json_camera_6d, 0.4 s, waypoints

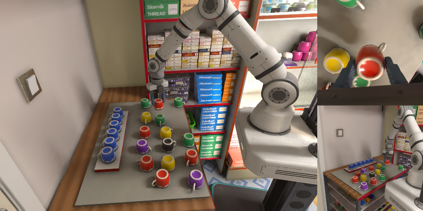R -2 -20 1051, 4 85 53, 90 -26 35, 54. Base. Camera 1441, -4 -85 -53
{"arm": {"position": [-0.002, -0.020, 1.051], "rotation": [-0.440, -0.458, 0.772, 0.897, -0.263, 0.355], "gripper": 0.054}, "base": [0.000, 0.000, 0.000]}

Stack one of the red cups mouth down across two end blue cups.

{"arm": {"position": [-0.063, -0.005, 0.961], "rotation": [-0.842, -0.256, 0.474, 0.537, -0.466, 0.703], "gripper": 0.044}, "base": [0.000, 0.000, 0.000]}
